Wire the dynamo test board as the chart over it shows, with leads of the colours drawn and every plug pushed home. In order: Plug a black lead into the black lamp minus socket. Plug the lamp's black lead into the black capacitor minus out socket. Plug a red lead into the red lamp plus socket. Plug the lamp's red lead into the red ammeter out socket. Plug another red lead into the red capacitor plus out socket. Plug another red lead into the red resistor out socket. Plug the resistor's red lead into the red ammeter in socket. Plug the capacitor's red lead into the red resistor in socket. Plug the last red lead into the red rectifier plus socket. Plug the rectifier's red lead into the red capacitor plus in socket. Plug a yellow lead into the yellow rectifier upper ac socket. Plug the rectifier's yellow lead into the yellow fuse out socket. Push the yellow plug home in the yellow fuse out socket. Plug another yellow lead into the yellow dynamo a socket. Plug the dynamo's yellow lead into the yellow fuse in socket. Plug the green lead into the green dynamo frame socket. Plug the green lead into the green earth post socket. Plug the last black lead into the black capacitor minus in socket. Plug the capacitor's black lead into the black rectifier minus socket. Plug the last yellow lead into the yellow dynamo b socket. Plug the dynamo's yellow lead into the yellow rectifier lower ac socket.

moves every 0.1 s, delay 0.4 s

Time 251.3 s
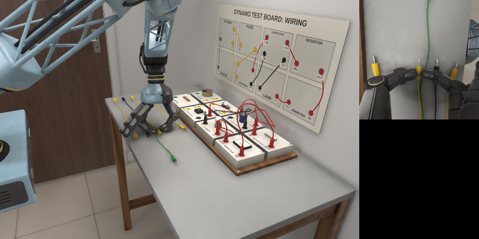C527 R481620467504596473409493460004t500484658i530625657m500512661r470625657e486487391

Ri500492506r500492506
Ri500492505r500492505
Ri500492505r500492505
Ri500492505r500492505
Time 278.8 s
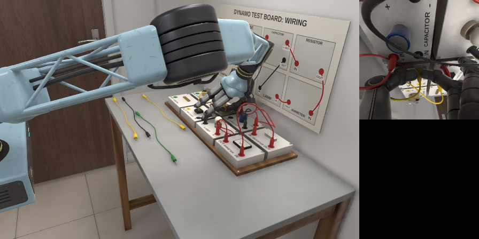C527 R545608489477592533406488467003t500486657i530597675m500512662r470608671e504522367

hold
R500500500500500500500
hold
hold
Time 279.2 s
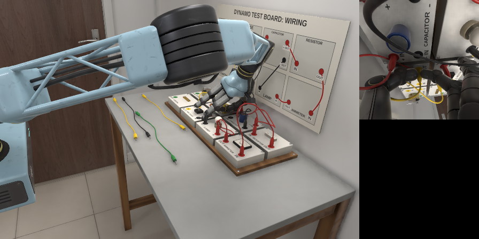C527 R545608489476592533406488467003t500486658i530597675m500512663r470608671e504522367

hold
R500501500t500524483m500461466
R499505501501500498500t500517488i500505497m500470475r500504497
R498508501t500504496i500513493m500489490r500510493
R498509501501500498500t500494501i500519488m500505497
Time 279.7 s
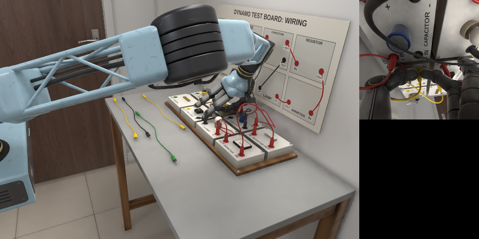C527 R545608489476591532406487467002t500486658i530597676m500512663r470608671e504522367

Rt500492501m500507498r500516487
Rt500492501i500511492m500509499
Rt500493501i500511491m500506501
R501501499500500500500t500493501i500511491m500502500r500505496
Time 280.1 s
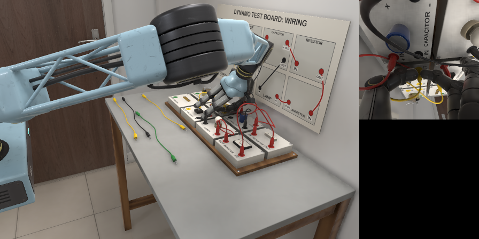C527 R545608489477592533406489467003t500485657i530604672m500512661r470611668e504522367

Rt500494502i500504497r500504497
Ri500501499m500499500r500502498
Rt500495503i500501499
Ri500502499
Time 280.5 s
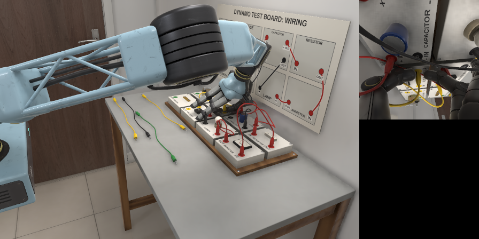C527 R544610489478592534406490467016t500481656i530620660m500520660r470622659e504522366

Rt500495503i500502499r500502498
Rt500495504i500502498r500503497
Ri500502498
R502500500i500504496
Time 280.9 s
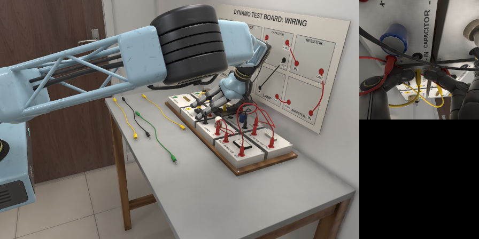C527 R544610489478592534406490467017t500479656i530622658m500519660r470623659e504522366

R502496500i500504496
R501492500t500496503i500505495
R500490501i500500499
R499489501t500502499
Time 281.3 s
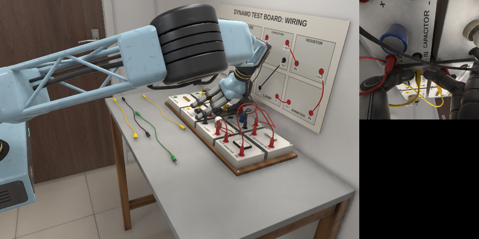C527 R544610489478592534406490467017t500478657i530623658m500519660r470622659e504522366

R499490501t500503498i500501499
R500490501t500504498i500502498
R500494501
Ri500504496
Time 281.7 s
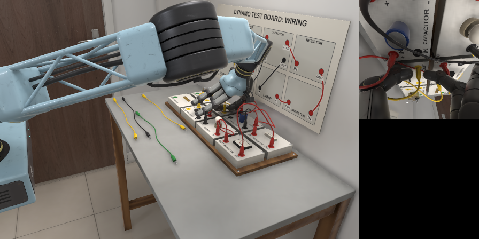C527 R544606489478592534406490467021t500475660i530624658m500519660r470622659e504521366

hold
hold
Rt500503499i500503497m500497500r500503497
Rt500505499m500496500
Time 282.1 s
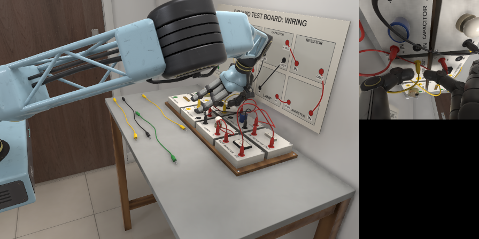C527 R544603490478592534406490467017t500478658i530622660m500519660r470622659e503519367

Rt500505500m500495501
Rt500504500m500495500r500503497
Rt500503500m500495500
Rt500504500m500495500
Rt500504500m500495500
Rt500504500m500495500
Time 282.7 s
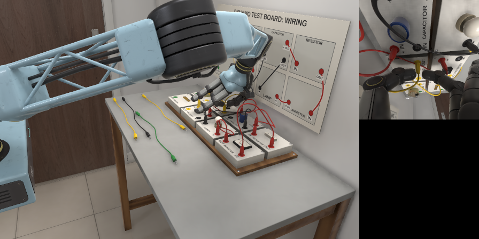C527 R544603490478592534406490467010t500482658i530621660m500516660r470622660e503519367

Rt500499500m500495500
Rt500504497i500503497m500492496r500503497
Rt500514491i500500499m500478485r500500499
Rt500523484i500497503m500468473r500497503
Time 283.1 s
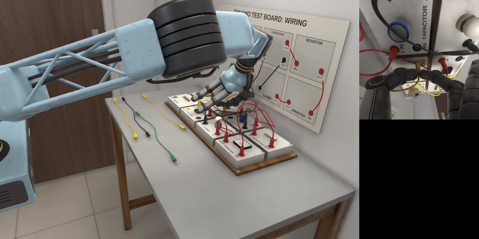C527 R544603490478592534406490467001t500486658i530621661m500510660r470621660e503519367

Rt500525482i500494505m500465469r500494505
Ri500494505r500494505
Rt500525481i500493505m500464468r500493505
Ri500494504m500463468r500494504
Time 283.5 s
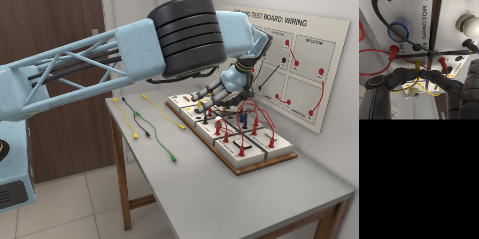C527 R544603490478592534406490467000t500485659i530620662m500509661r470620661e503519366

Ri500496503r500496503
Rt500525481i500495503r500495503
R499502500
R500504500i500498501r500498501
R500505500i500497501r500497501
